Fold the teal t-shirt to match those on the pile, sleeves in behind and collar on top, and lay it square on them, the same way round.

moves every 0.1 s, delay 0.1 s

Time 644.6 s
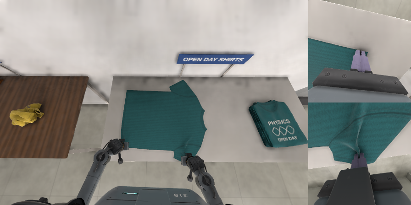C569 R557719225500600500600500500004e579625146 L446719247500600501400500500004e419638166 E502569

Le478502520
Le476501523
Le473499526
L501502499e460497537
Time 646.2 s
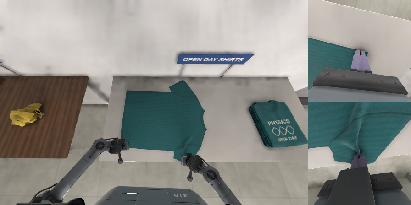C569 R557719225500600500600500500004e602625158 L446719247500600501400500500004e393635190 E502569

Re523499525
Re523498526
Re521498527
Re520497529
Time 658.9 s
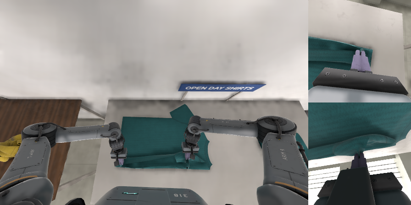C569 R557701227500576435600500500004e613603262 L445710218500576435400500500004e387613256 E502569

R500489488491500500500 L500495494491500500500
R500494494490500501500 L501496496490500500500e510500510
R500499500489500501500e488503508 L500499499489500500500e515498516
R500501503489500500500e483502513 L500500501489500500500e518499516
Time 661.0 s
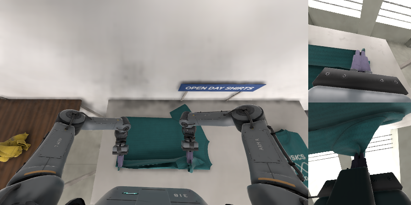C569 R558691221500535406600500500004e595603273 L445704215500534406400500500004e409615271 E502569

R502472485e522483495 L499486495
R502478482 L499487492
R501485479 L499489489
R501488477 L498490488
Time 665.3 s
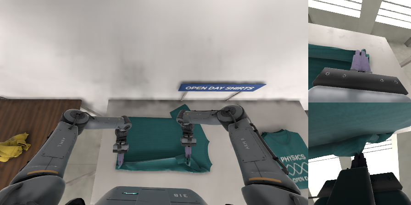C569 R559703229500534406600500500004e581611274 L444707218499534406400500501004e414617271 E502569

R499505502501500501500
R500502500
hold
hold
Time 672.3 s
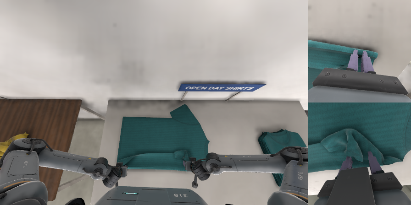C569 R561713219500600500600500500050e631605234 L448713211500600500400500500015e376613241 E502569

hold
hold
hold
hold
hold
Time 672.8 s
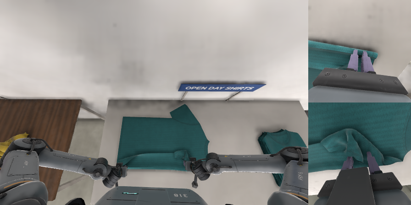C569 R561713219500600500600500500031e631605234 L448713211500600500400500500015e377613241 E502569

hold
hold
R500500500500500500490
R500500500500500500490
R500500500500500500493
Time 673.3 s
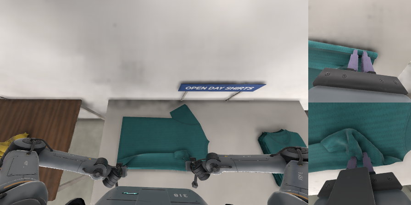C569 R561713219500600500600500500020e631605234 L448713211500600500400500500015e377613241 E502569

hold
hold
hold
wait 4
R500500500500500500494
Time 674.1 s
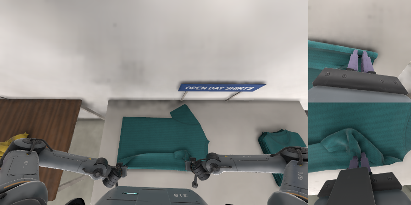C569 R561713219500600500600500500013e631605234 L448713211500600500400500500015e377613241 E502569

R500500500500500500494
R500500500500500500495
hold
hold
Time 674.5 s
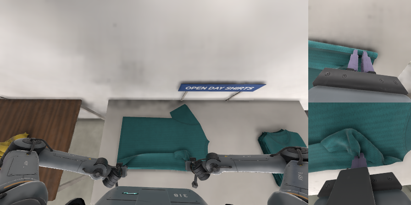C569 R561713219500600500600500500003e631605234 L448713211500600500400500500015e377613241 E502569

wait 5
R499497501498500500500 L500501504
R499494502495500500500 L500502507
R500492504494500501500 L499502509
R501491504493500500500 L499502508
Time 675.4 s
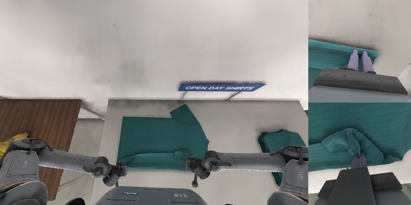C569 R561712219500600497600500500003e631605235 L448714212500600500400500500015e376613241 E502569

R501490505492500500500 L499502508501499500500
R500489508492501500500 L498503509
R501489510491500499500 L498503510500500500500
R501489512491500499500 L498504511
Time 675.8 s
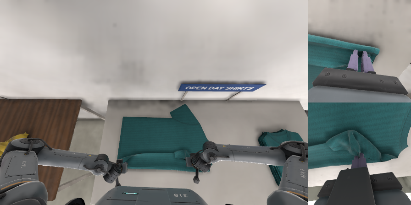C569 R561707222499599486600501500003e630603240 L448715216500600501400500500015e376613241 E502569

R501490515490500500500 L497504511
R501490517489500500500 L497504511
R501492519489500500500 L498503512
R501494520489500500500 L497501513e501497506
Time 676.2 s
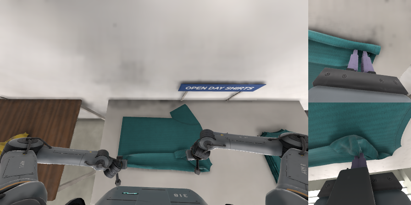C569 R562702229500595469600500500003e626600248 L446717222500600500400500500015e376612242 E502569

R501495520489500500500 L498500513
R501497521489500500500 L498500513
R501500521489500500500 L497501513
R501503520490501500500e483500519 L497501513
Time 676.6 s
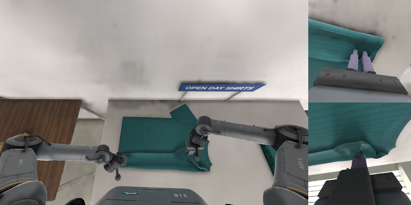C569 R562700237500589455600500500003e622600254 L446716227500600500400500500015e376610244 E502569

R501505519490500500500e480498522 L498500513
R501506518490500500500e477498523 L498500513
R501507515490500500500e476499522 L498500514
R501509513491500500500e475501520 L498500513
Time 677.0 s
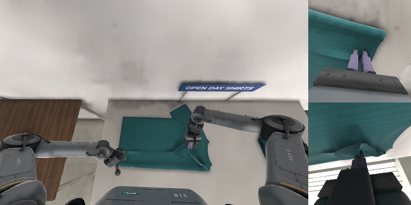C569 R563702246500581441600500500003e613600263 L444717233500600500400500500015e376609245 E502569

R501509511492500500500e476505515 L498501513
R501509508492500500500e475504514 L497499514
R500509506492500500500e475504512 L498491516
R500509506493500500500e476507509 L499484518
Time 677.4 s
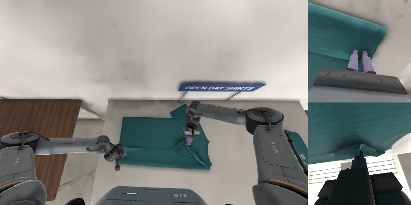C569 R563707251500570429600500500003e599601272 L443716240500600500400500500015e375607247 E502569

R500508504494500500500e479508506 L499481519
R500507502496500500500 L499482518
R500504500498500499500 L500488511
hold
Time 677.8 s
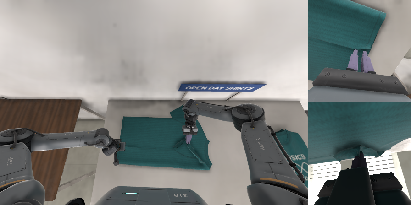C569 R563710253500565424600500500003e592605274 L443708248500600501400500500015e375603250 E502569

R501500500
hold
hold
hold
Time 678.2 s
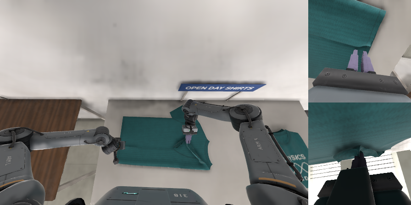C569 R563710253500564424600500500003e592605274 L443708248500600500400500500015e375603250 E502569

hold
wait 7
R501503503497500501500 L502500499500500500540
R502504507494500501500e475505506 L505500497500500500540
R502504509494500500500e469507507 L507500496500500500540
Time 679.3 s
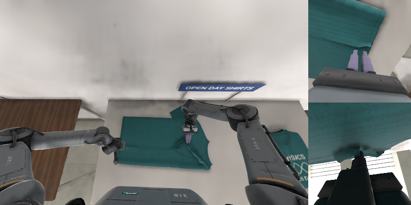C569 R563711254499562421600500499003e590605274 L444708247500600500400500500015e375603250 E502569

R501504510496500500517e472509504 L509500496500500500540
R500503507e481506503 L511500495500500500529
R500502505499500500532 L511500494
R501501504 L512500494
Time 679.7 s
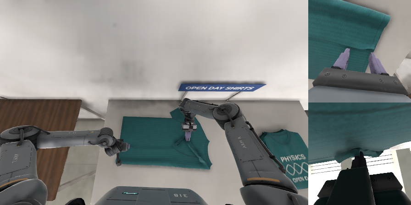C569 R564712258499557418600501499018e577609276 L448708245500600500400500500060e379607253 E502569

R500501503500500500532 L512500494
R500501503 L513501494
R501500504501500500513 L512501494
R501495505506500500500 L511500494
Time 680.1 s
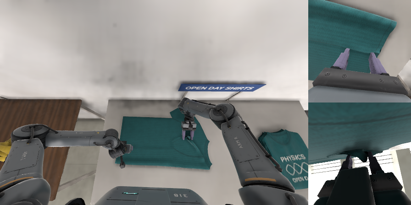C569 R564712259499558418600501499060e576609276 L454708242500600500400500500060e384611255 E502569

R499490507512500500500 L512500494
R500488510515500500500 L512500494e512506507
R498488509516500500500 L509500495
R497488508515500500500 L506500496
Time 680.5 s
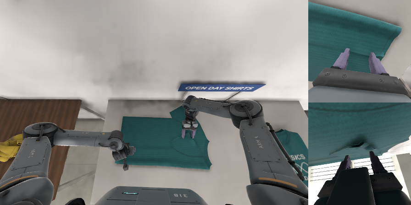C569 R563708263500574432600500500060e595598276 L458708240500600500400500500060e388614257 E502569

R498489508514501500500 L506500497
R499493505508501500500 L504500498
R499498501502500500500
hold
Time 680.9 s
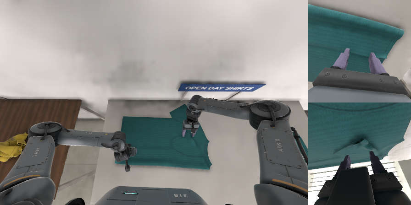C569 R563704265499582442600500499060e603594273 L460708239500600500400500500060e390615258 E502569

hold
R501500500500500500500
hold
R500501495503500500510 L499501501500500500510
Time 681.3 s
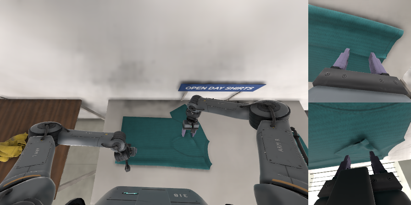C569 R563705265499582443600500499060e603594274 L460708239500600500400500500060e390615258 E502569

R498502487508500500500 L499502501
R497503481511500500500 L499504499
R497503479512500500500 L498505499
R496503479512500500500 L497505500
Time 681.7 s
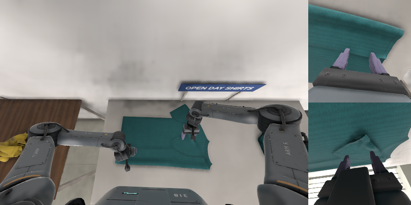C569 R562706258500590456600500500070e611593268 L459710239500600500400500500070e389615257 E502569

R496503480512500500500e519505482 L497505501500501500500
R497503480512500500500e518508480 L498505500
R497503480512500500500e515506483 L498505500
R497503480512500500500 L497506500
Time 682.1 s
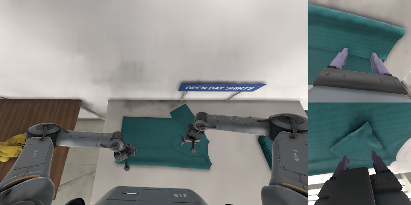C569 R560707250500596471600500500070e618595262 L459712239500600500400500501070e389615256 E502569

R496504480512500500500 L496506501
R497507482512500500500e510513480 L497505500
R497512486510500500500e508516479 L498505500
R497515489509500500500 L498505500
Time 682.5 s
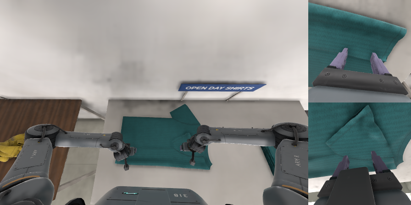C569 R559709241500599489600500500070e622599255 L457714239500600500400500501070e388615255 E502569

R497517491509500500500 L498504501
R498513493507500500500 L499502501
R500505496 L500501499499500500500
L500500500
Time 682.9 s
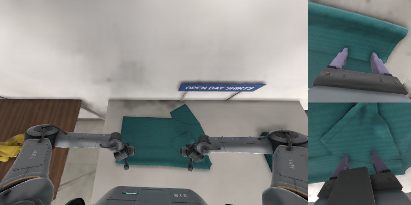C569 R558716238500600500600500500070e623605248 L456716239500600500400500501070e387615255 E502569

hold
hold
hold
R500501500
L500501500
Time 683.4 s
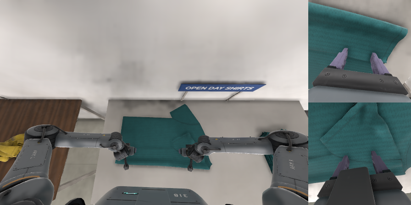C569 R558716238500600500600500500070e624605248 L456716239500600499400500501070e387615255 E502569

hold
L500500500
R500501500
hold
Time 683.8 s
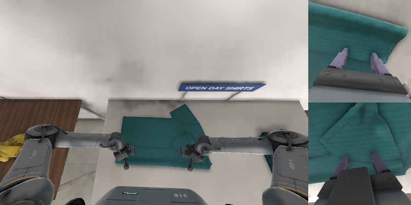C569 R558716238500600500600500500070e624605248 L456716239500600499400500501070e387615254 E502569

L500501500
hold
hold
L500501500
R500501500
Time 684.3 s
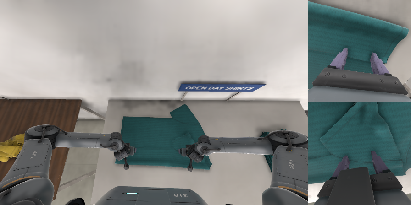C569 R558716238500600500600500500070e623605248 L456716239500600499400500501070e387615254 E502569

R500501499 L500501498
R500501496 L500501495
R500501494 L500500492
R500500493 L500500492
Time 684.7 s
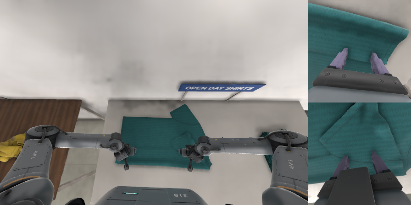C569 R558717237500600500600500500070e623605248 L456717238500600499400500501070e387616254 E502569

R500500494 L500501493
R500501494 L500501492
R500501494 L500500491
R500501494 L500500492
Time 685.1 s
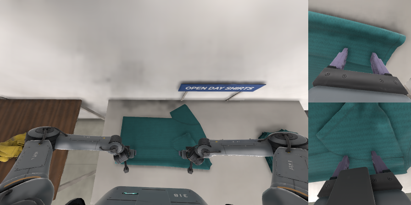C569 R558717234500600500600500500070e624606247 L457717235500600499400500501070e387616253 E502569

R500501494 L500501493
R500501494 L500501493
R500501495 L500500494
R500500498 L500500497
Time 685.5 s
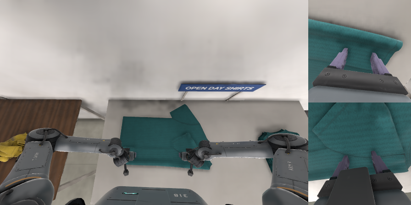C569 R558717231500600500600500500070e624607245 L457717231500600499400500501070e387617251 E502569

hold
hold
hold
R500500505 L499500506
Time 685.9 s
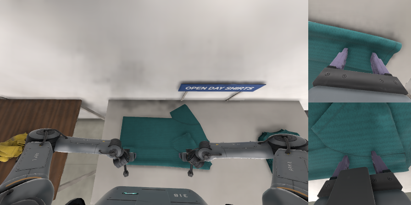C569 R558717231500600500600500500070e624607245 L457717230500600499400500501070e387618251 E502569

R499499509 L499499512
R498498511501500500500 L499498514501500500500
R499499511 L500499513
R500501510 L500501512
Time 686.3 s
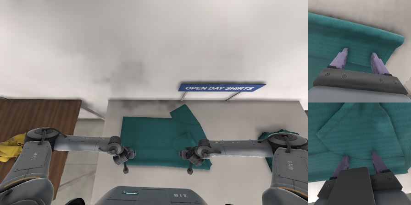C569 R558717235500600501600500500070e624606247 L456717236500600500400500501070e386616252 E502569

R500502510 L500502512
R500503506 L500502507
R500503501 L500503502
hold
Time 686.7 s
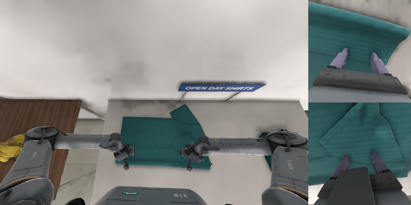C569 R558718238500600501600500500070e623606247 L456718239500600500400500501070e387616253 E502569

hold
hold
hold
R500501500 L500501500
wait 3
R500501500
L500501500
hold
hold
R500501500
hold
R500501498 L500501498
R500501496 L500501495
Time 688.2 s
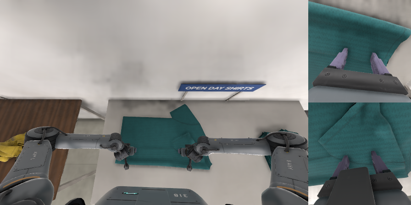C569 R558718238500600501600500500070e623607247 L456718239500600500400500501070e387616253 E502569

R500501493 L500501492
R500501492 L500501490
R500501492 L500501490
R501501493 L500501491
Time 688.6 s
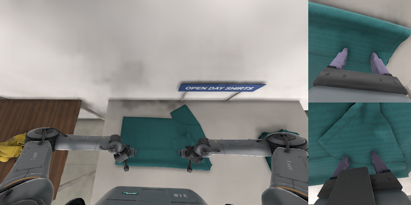C569 R557718236500600501600500500070e623607246 L456718236500600500400500501070e386617252 E502569

R501502493 L500501491
R500502492 L500501491
R500501492 L500501490
R500502492 L499501490
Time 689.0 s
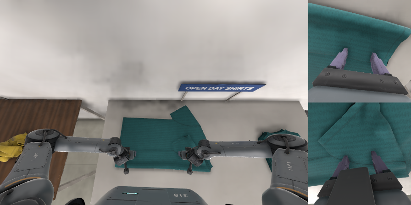C569 R558718233500600501600500500070e624607245 L456718233500600500400500501070e386618250 E502569

R500502493 L499501492
hold
hold
hold
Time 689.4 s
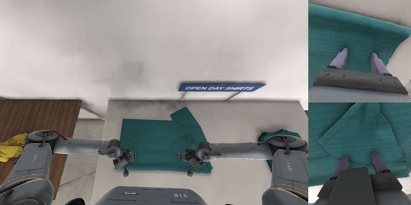C569 R558718231500600501600500500070e624608244 L456718231500600500400500501070e386618249 E502569

hold
R499494501 L503494499
R497487504 L506488499
R494485510 L512487500
R492488514 L516489501
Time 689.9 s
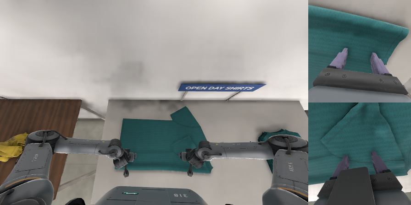C569 R557715232500600501600500500070e624606246 L458715230500600500400500501070e388619250 E502569

R495494509 L511494500e508513493
R498498503 L504499499e497514478
Le492513470
Le493511469
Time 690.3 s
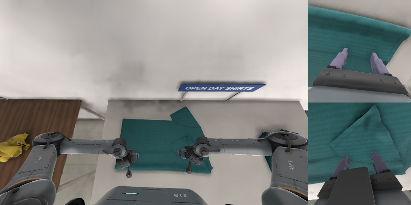C569 R555712236500600500600500500070e623606247 L462712230500600500400500501070e388625243 E502569

Le494511469
Le496510469
Le497509469
Le499509469
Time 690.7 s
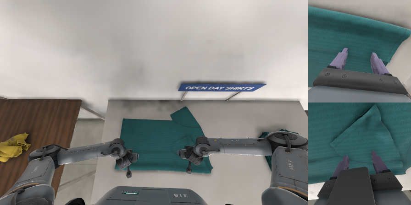C569 R555712236500600501600500500070e623606247 L462713230500600500400500501070e386629229 E502569

Le500509469
Le502508469
Le503507469
Le504506469
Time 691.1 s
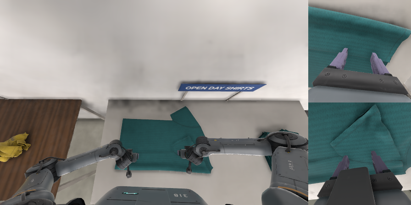C569 R555712236500600501600500500070e623606247 L462713230500600500400500501070e386632218 E502569

Le505505469
Le506504469
Le507503470
Le507502471
